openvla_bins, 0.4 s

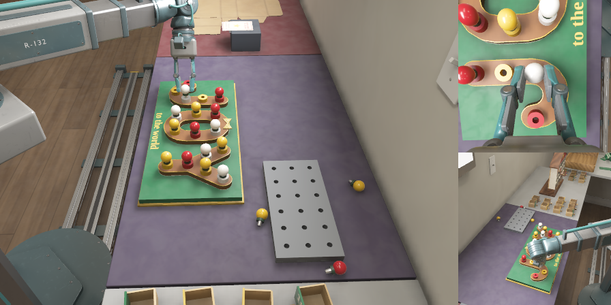R -129 -194 1105, 1 97 23, -100 2 -2, 25. Base. Camera 1457, 0 -73 -69

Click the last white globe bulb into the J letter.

128 139 135 128 128 128 0 128 128 128
